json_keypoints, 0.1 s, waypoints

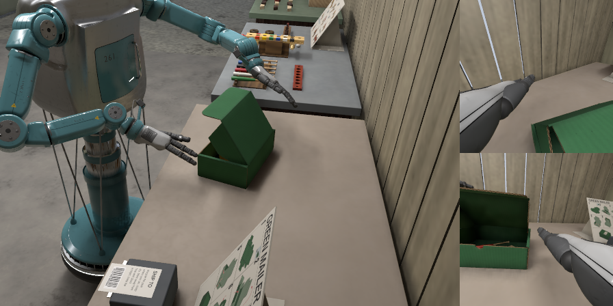R 446 -133 73, 31 54 -79, 94 -31 15, 30, tips 56 103 75, 27 144 96, 4 154 102. L 617 139 167, 10 -61 -79, -99 -10 -4, 29, tips 55 -104 74, 26 -143 97, 4 -153 102. Base. Camera 1067 -1066 777, -36 77 -53, 90 44 3
{"right": {"points": [408.9, -197.2, 167.8, 422.1, -125.1, 69.5, 469.4, -140.8, 77.3], "thumb": [56.1, 103.4, 74.7], "index": [27.0, 144.2, 96.4], "middle": [4.2, 153.6, 101.9]}, "left": {"points": [605.2, 212.0, 261.7, 592.3, 136.1, 166.4, 641.2, 141.1, 168.5], "thumb": [55.2, -103.9, 74.1], "index": [26.4, -143.3, 96.9], "middle": [3.9, -152.8, 102.3]}, "base": [0.0, 0.0, 0.000]}

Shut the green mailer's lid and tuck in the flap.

{"right": {"points": [409.9, -197.4, 167.6, 422.9, -125.0, 69.5, 470.4, -140.7, 77.2], "thumb": [56.0, 103.5, 74.6], "index": [26.4, 145.6, 95.3], "middle": [4.3, 152.8, 102.8]}, "left": {"points": [627.6, 189.6, 278.7, 603.6, 122.5, 179.0, 652.7, 123.1, 178.9], "thumb": [54.8, -104.0, 74.2], "index": [27.1, -143.3, 97.1], "middle": [4.0, -152.9, 102.2]}, "base": [0.3, -0.4, 0.000]}
